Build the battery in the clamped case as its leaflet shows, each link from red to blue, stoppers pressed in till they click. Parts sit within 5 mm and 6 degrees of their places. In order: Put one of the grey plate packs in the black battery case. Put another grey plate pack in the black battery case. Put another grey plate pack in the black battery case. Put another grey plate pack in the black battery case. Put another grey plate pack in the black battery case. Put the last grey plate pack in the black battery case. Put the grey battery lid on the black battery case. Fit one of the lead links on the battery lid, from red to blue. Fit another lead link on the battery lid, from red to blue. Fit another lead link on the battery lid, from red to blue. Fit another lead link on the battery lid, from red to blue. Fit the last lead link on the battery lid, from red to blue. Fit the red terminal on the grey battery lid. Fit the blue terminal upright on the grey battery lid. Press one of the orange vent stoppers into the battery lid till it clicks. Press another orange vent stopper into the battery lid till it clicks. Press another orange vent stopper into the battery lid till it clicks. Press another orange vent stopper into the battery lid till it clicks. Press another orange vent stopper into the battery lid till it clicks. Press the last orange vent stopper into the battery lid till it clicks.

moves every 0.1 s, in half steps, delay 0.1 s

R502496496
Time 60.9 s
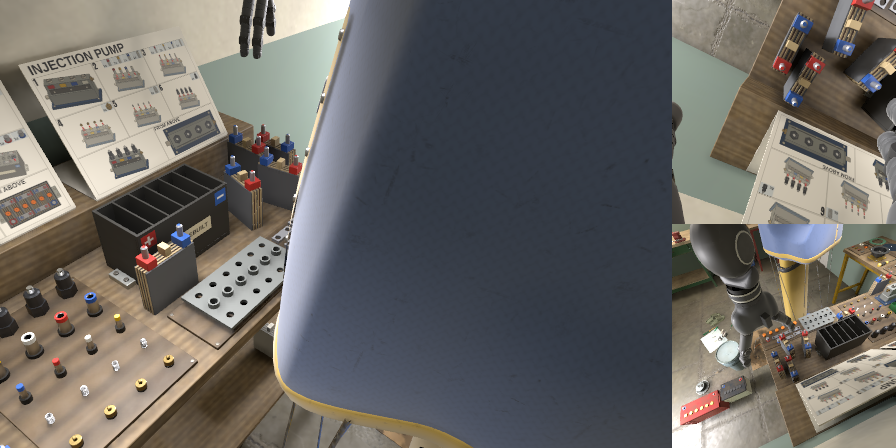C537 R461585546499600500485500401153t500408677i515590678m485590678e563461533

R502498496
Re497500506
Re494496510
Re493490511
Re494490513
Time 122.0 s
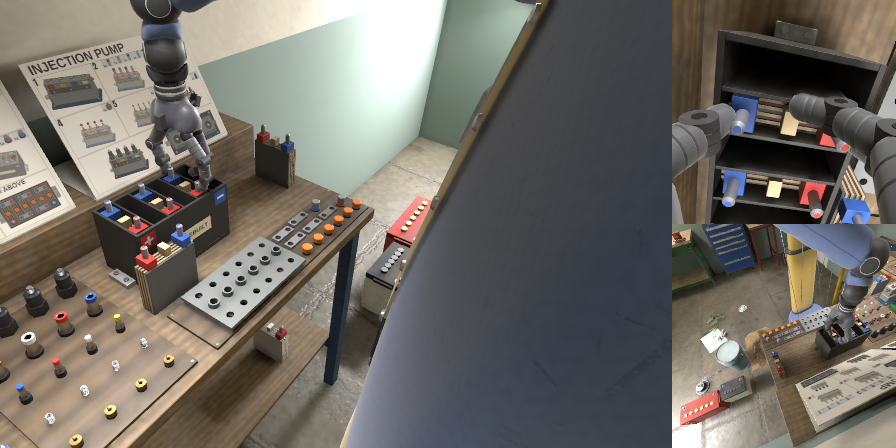C537 R426639474501600500591499459064t500451677i515513672m485561678e520502491

R503498497499500499500
hold
hold
R503504497t500523496m500467497
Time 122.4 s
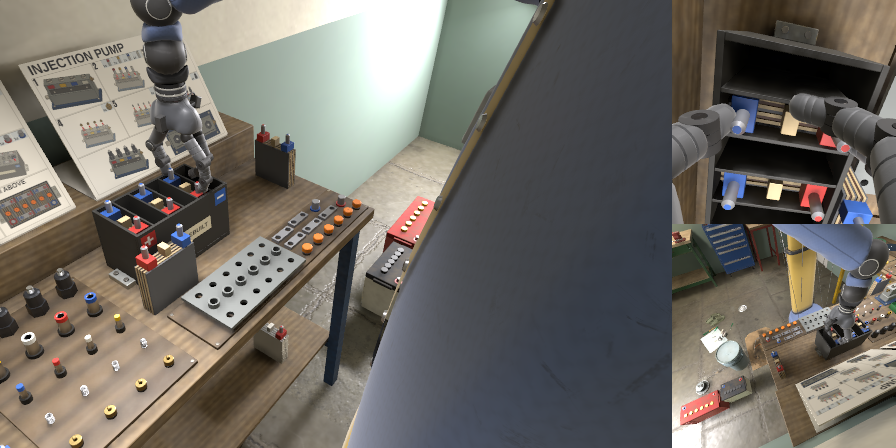C537 R426639474501600500591499459064t500451677i515513672m485561678e519503491

Rt500508499m500488500
R503500497t500499500i500501500m500500501
R501496496t500498500i500502500m500502500
R501478493t500497500i500504500m500503500
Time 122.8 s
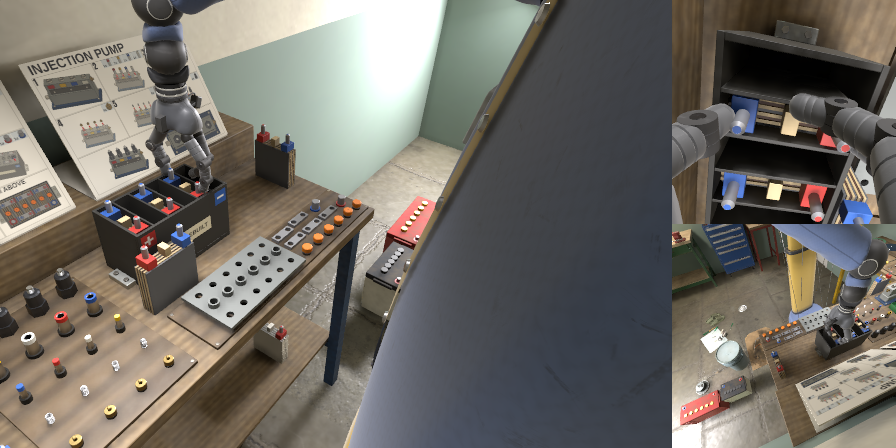C537 R426639474501600500591499459066t500450676i515513672m485563678e520503491

R501458484500498500500t500497500i500505501m500504500e497478497
R495444455500488500500t500489500i500525504m500511500
R489444420500478500500t500485500i500539506m500514500
R483456389500470500500t500490500i500540504m500509499
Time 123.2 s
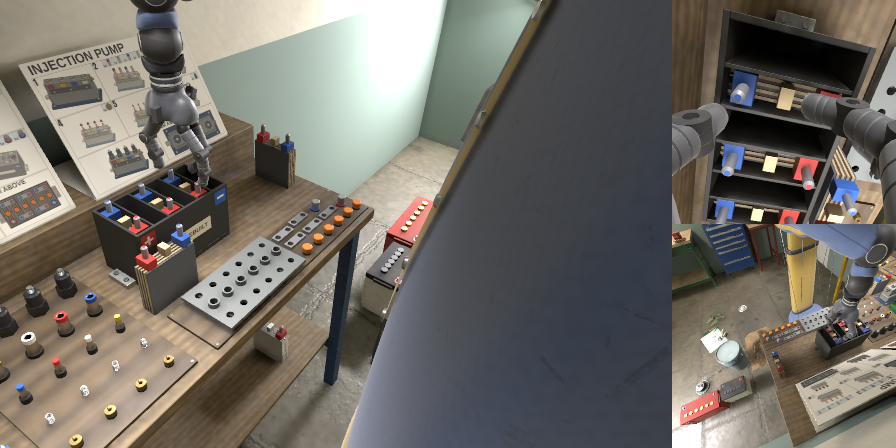C537 R426633470501600500592499462079t500444677i515522674m485568679e520499491

R480470371500464500500m500502500e442484474
R478482361499462499500i500513500m500496500e428490466
R477488359499462499500m500494500e423492462
R480494359500462500500m500493500e423498459
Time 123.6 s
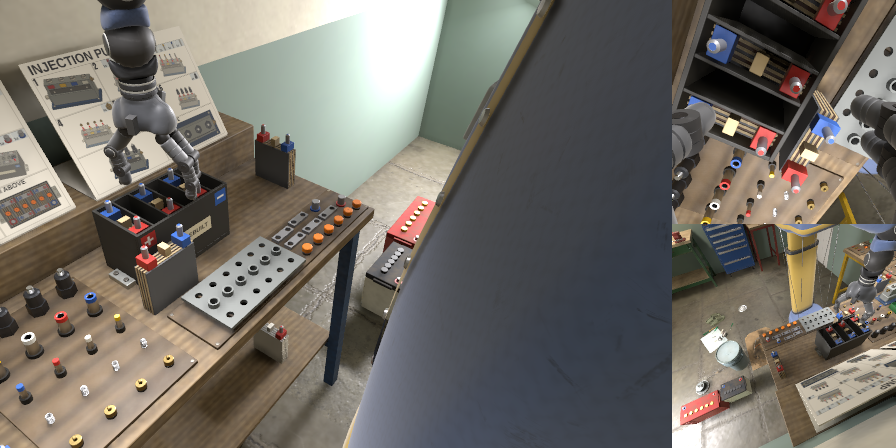C537 R421626442501600500599499488111t500435677i515562678m485575678e509495486

R480494359500462500500m500493500e423496457
R481496358497462500500i500501500m500494500e419500450
R478496358497460500500m500494500
R480496359499462501500
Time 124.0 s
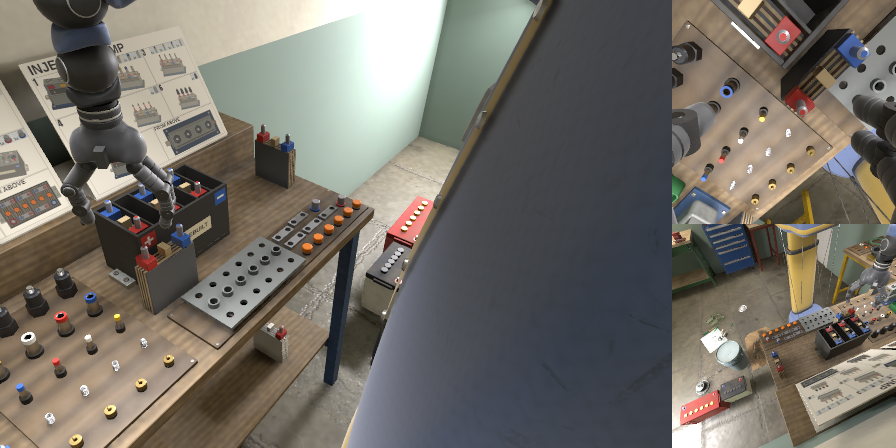C537 R417626413501600501599499516108t500434677i515563678m485567678e492493476

R480498359500462500500m500498500
R480498359499462499500e415502427
R478496358497462500500e414500416
R478496358499462501500e418502414
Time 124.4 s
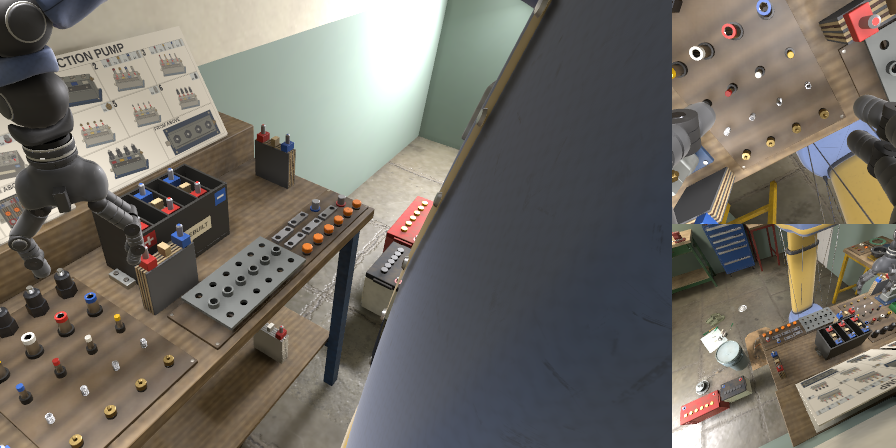C537 R412626384501600501590499543107t500434677i515563678m485564678e473493461

R480496359499462501500e421504409
R480498359499462501500e425506407
R481502361497462500500e429510403
R481508361497462500500e433514398
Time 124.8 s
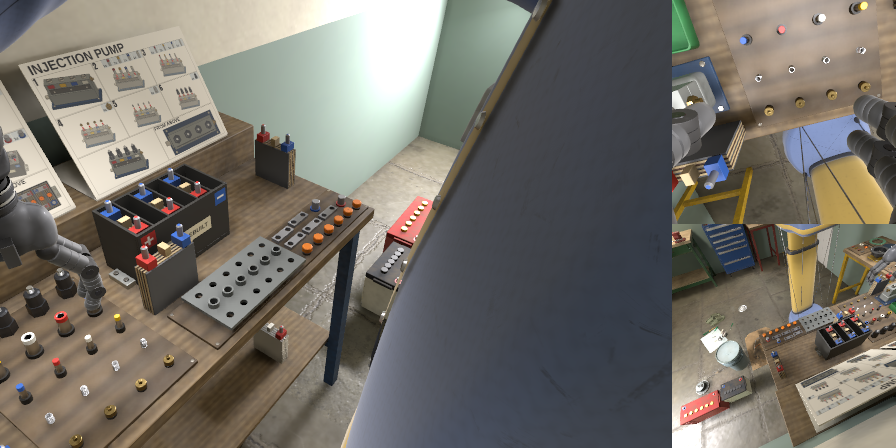C537 R408626355500600501575499566107t500434677i515563678m485564678e456493441

R479514364499462501500e436516390
R481522364499462501500
R480526368499462501500
R486526394499470501500
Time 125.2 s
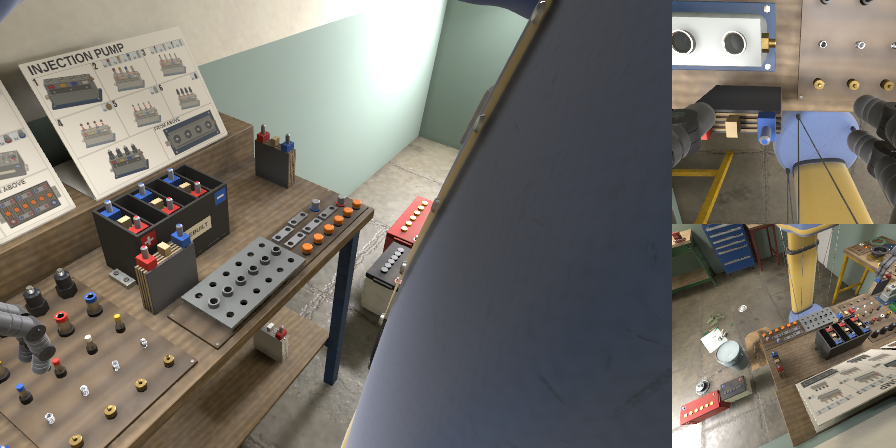C537 R403630327501600500554499584107t500434677i515563678m485564678e442496418

R491518424499480501500
R495508461499490501500
hold
hold
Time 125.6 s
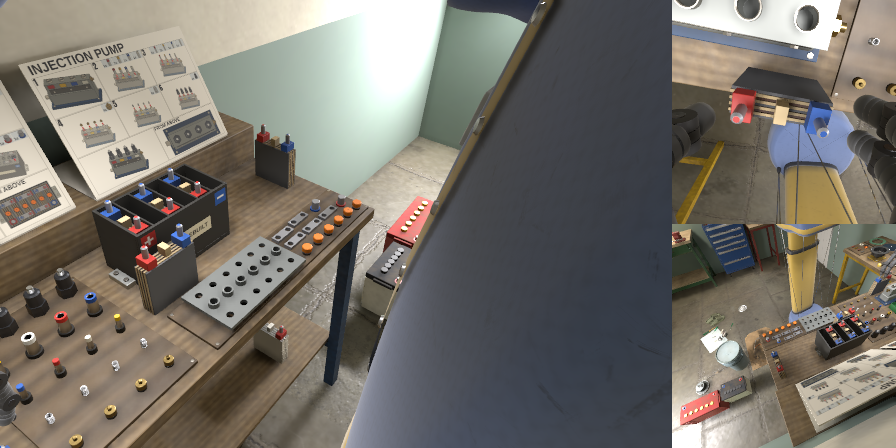C537 R401634314501600500542499591107t500434677i515563678m485564678e436499403

hold
hold
hold
R503500497
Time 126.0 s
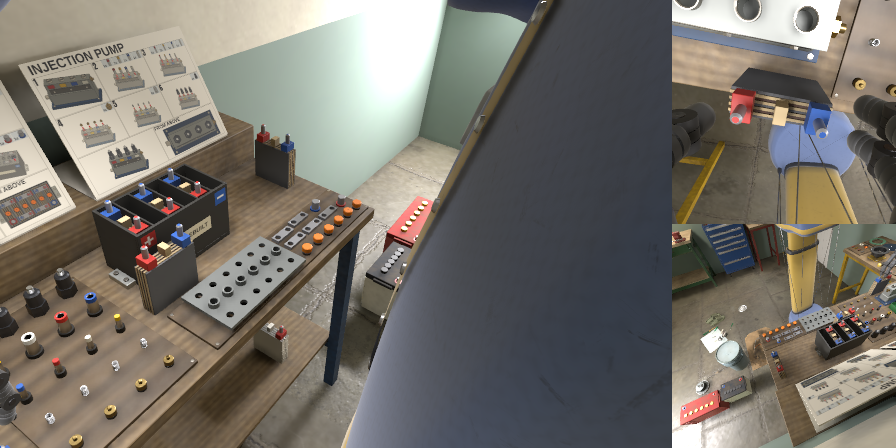C537 R401634314500600500543500591107t500434677i515563678m485564678e436499403

hold
hold
hold
R505506494
R509516487
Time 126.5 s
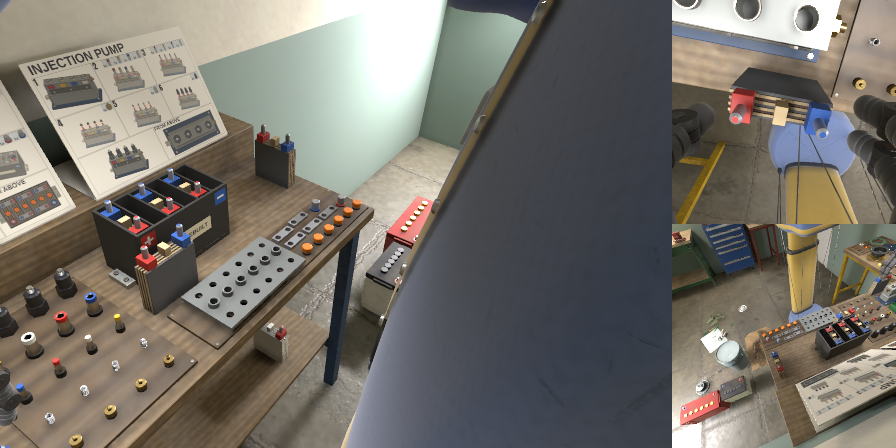C537 R401634314500600500543500590107t500434677i515563678m485564678e436500403

R511530485
R507536490
R504532496
R503524497
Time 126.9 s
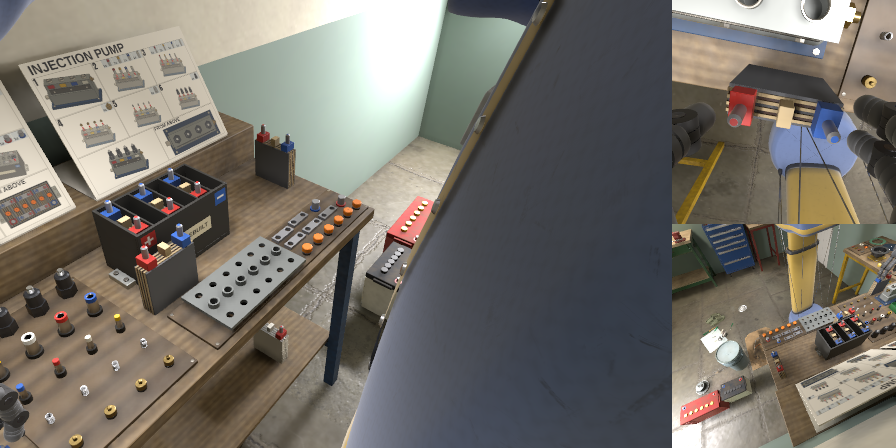C537 R403641312500600500543500590107t500434677i515563678m485564678e435504402

hold
R501502499
hold
hold
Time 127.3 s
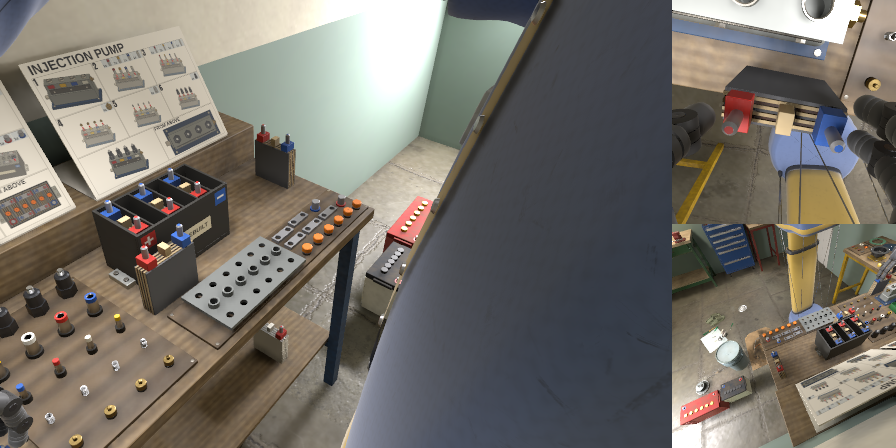C537 R403643312500600500543500590107t500434677i515563678m485564678e435506401

R501496496
R503496494
hold
hold
hold
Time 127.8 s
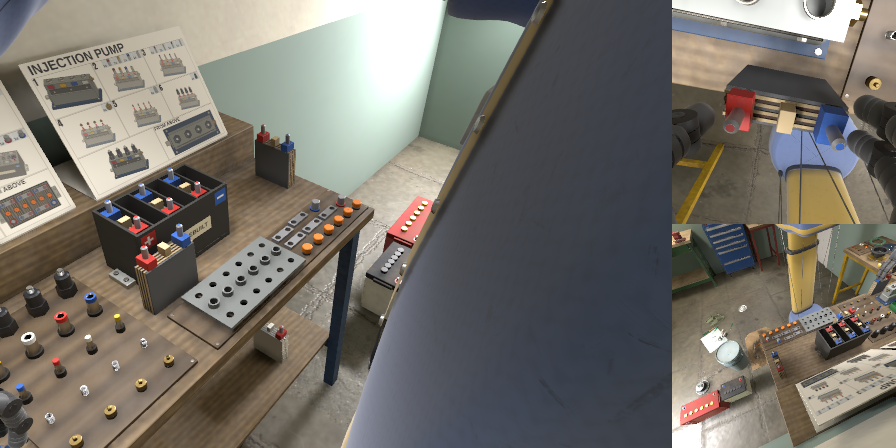C537 R403643312500600500543500590107t500434677i515563678m485564678e435506401

R501498499t500508500i500492500m500492500
Rt500512500i500489500m500488500
Ri500489500m500488500
Rt500507500i500488500m500501500
Rt500493500i500488500
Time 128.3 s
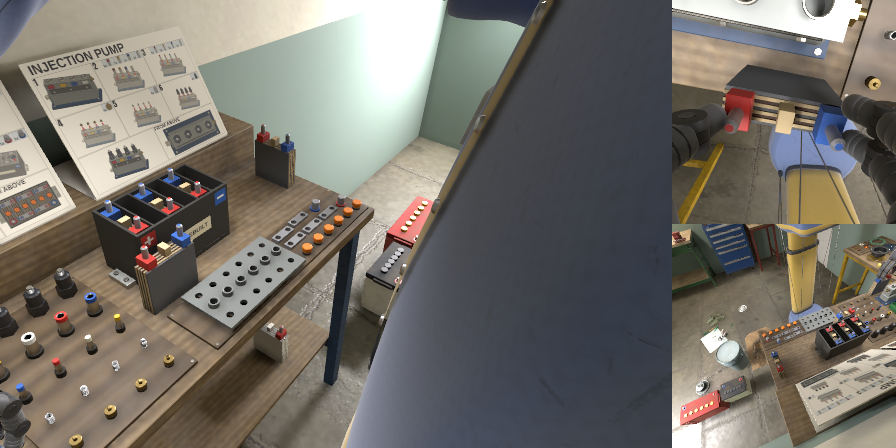C537 R403643312500600500543500590089t500443677i515553678m485558678e435506401

Ri500488500
Ri500488500
Rt500509500i500497499m500494500
Rt500525498i500490497m500483499
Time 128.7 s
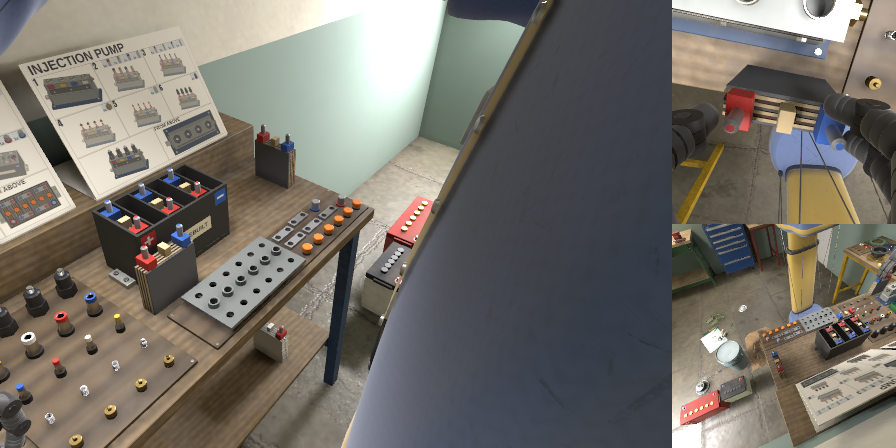C537 R403643312500600500543500590089t500437677i515538678m485560678e435506401

Rt500537495i500482495m500473498
Rt500534493i500481495m500471497
Rt500536492i500483496m500465496
Rt500534492i500489498m500461495
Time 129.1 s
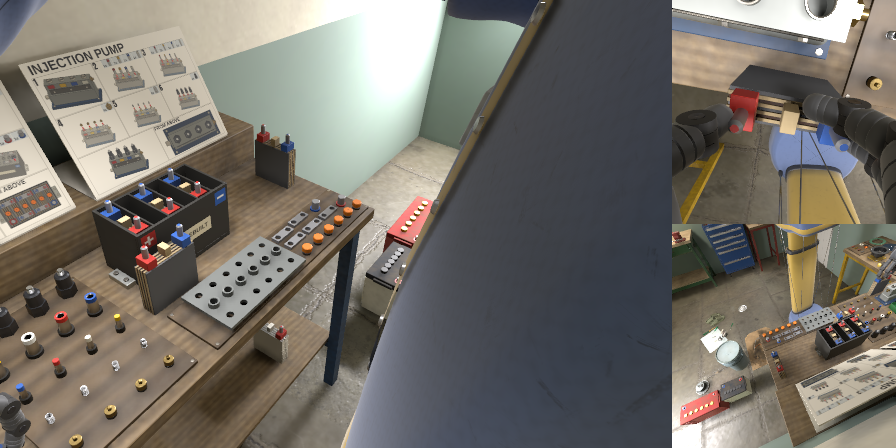C537 R403643311500600500543500590069t500450676i515521673m485561678e434506401

Rm500459495
Rm500458494
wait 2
R503496500
R503494500
R503486500
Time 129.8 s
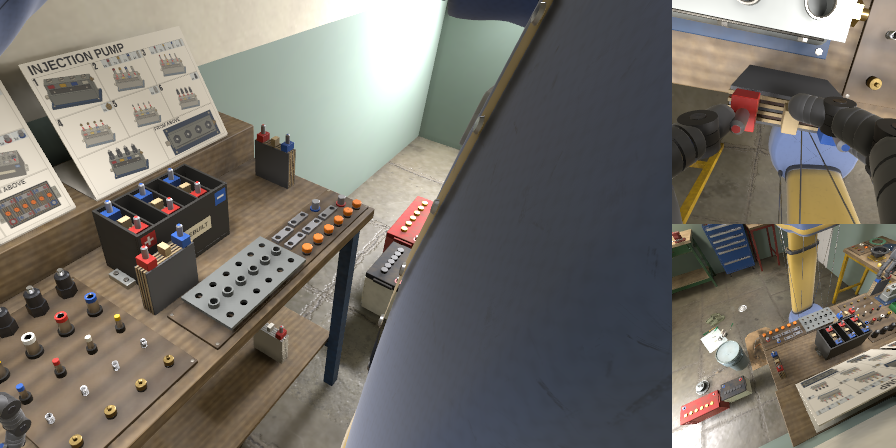C537 R403643312500600500543500590064t500451676i515512672m485561678e434506401

R503472500
R501450499
R501430499e505450507
R501402499
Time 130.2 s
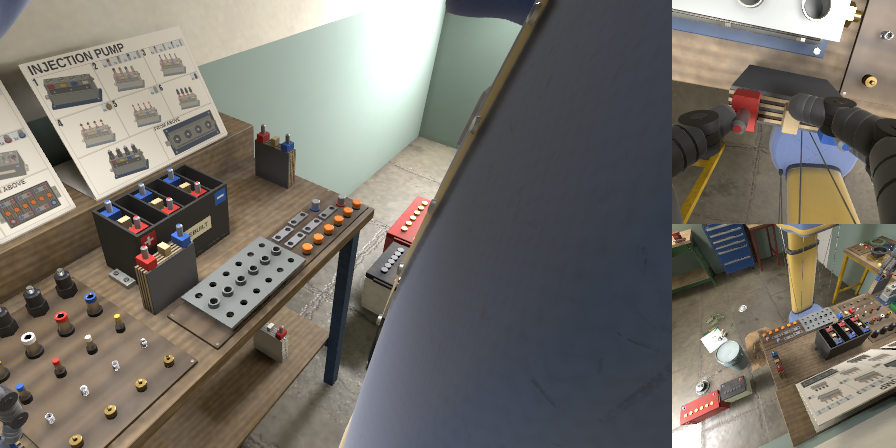C537 R403638312500600500543500590063t500451676i515512672m485562678e435504402

R501388499
R501386501
R500392508501502499500
R501402525501508499500
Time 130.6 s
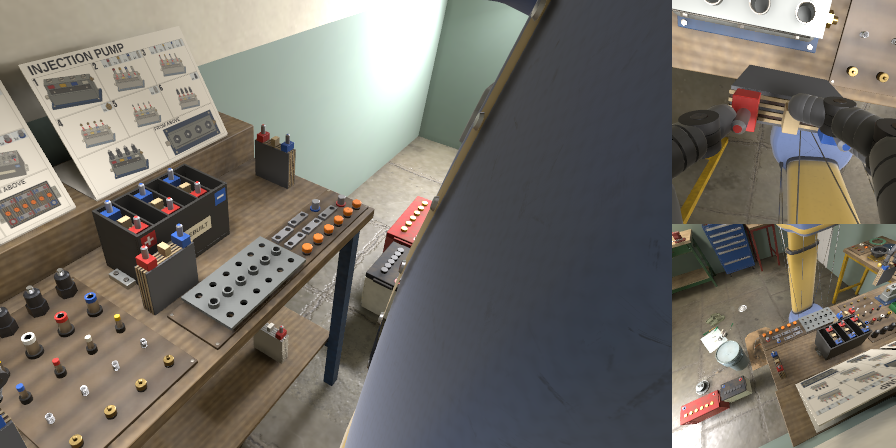C537 R403617312499600500543500590063t500452676i515512672m485562678e437490404

R502416542500516497500
R504440566500522497500
R505454586501528499500e539480576
R507470604501534499500e545486584
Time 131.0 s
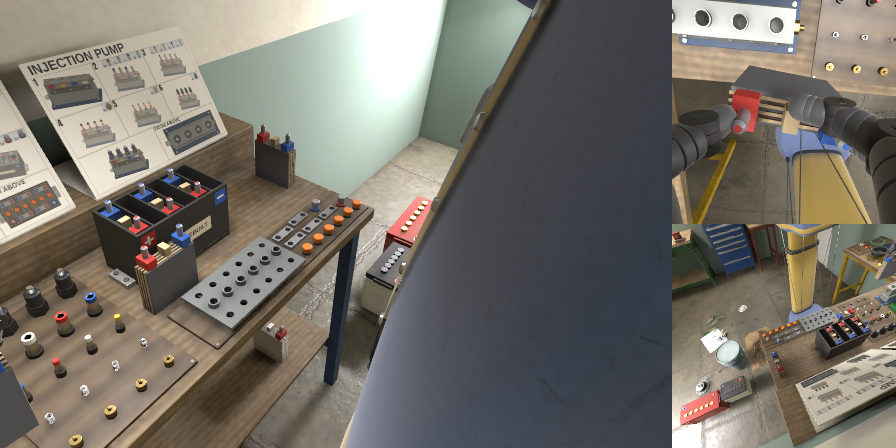C537 R404603323499600500554501584063t500452676i515512672m485562678e442480414

R508476610500536500500e551494590
R508480613500538500500e555500594
R509482611501538499500e556500587
R508482613501538499500e557490577
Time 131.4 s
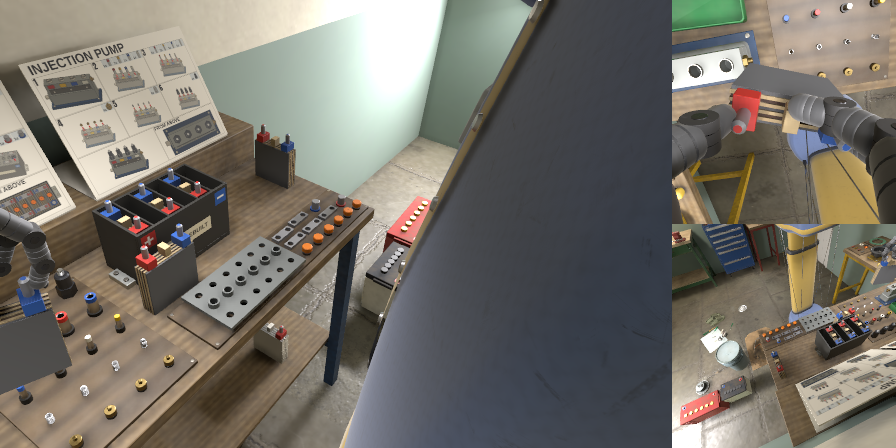C537 R405600346499600499574502567063t500452676i515512672m485562678e453479433

R508482613501538499500e561462564
R508480613501538499500e562460560
R508478613501538499500e564480564
R508480613500538500500e565500568
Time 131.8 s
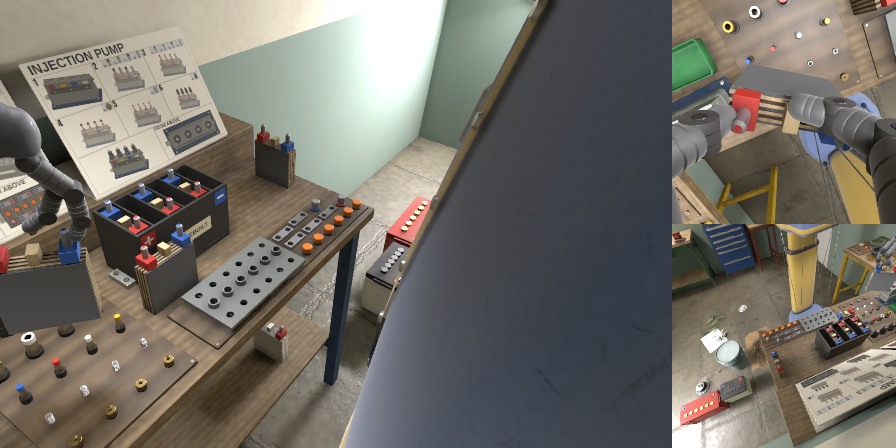C537 R406598371499600500590501545063t500452676i515512672m485562678e466473448

R508482613501538501500e567504566
R508482613501538501500e565504559
R508480613501538499500e565500554
R509478611501538499500e563500550
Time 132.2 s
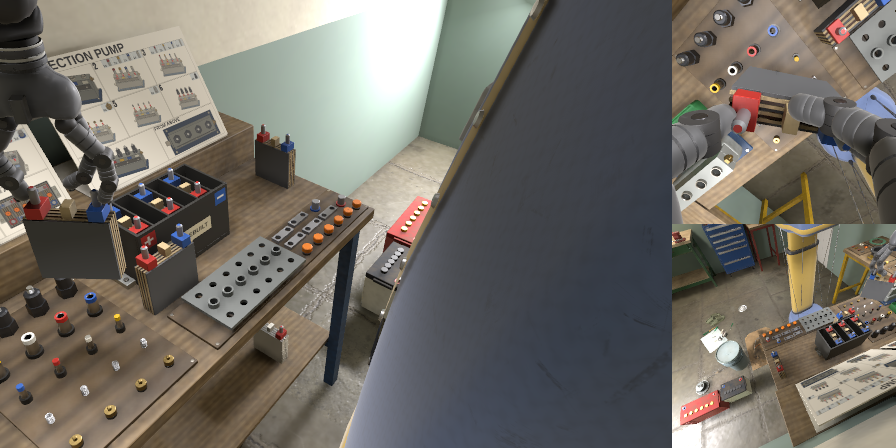C537 R408597395498600500598502518063t500452676i515512672m485562678e480473463

R509480611501538499500e563502547
R508480613501538501500e560508544
R508482613501538501500e558508540
R508480610503536500500e552506535
